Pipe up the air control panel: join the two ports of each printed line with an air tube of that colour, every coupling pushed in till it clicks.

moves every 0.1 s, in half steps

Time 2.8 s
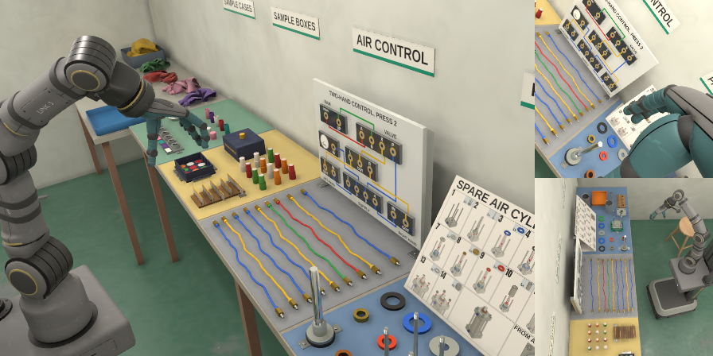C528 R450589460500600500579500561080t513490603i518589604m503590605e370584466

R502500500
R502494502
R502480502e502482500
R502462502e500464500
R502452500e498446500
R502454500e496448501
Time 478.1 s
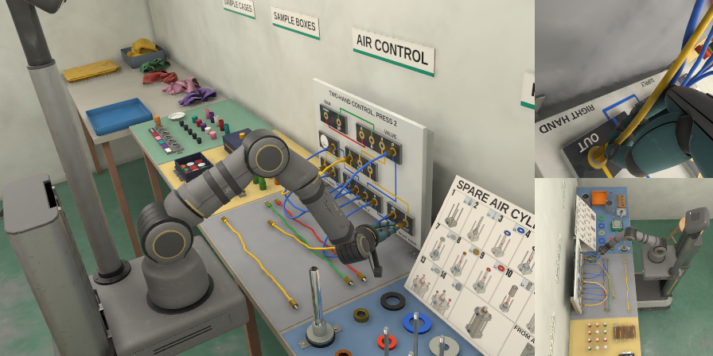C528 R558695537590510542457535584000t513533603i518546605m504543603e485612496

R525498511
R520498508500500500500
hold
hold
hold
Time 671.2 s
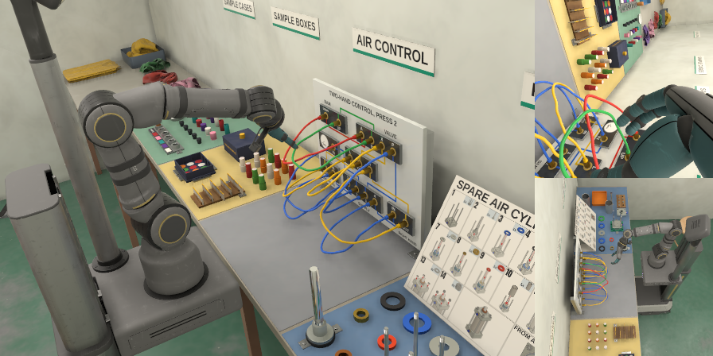C528 R496630547554579528454500589050t513508605i518570605m504571605e416577478

hold
hold
hold
hold
hold
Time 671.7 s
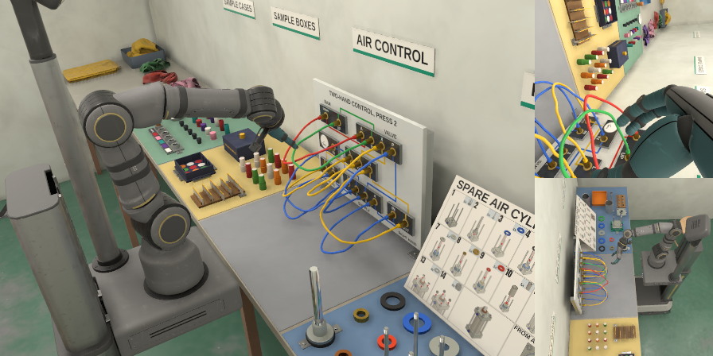C528 R496630547554579528454500589050t513508605i518570605m504571605e416577478

done
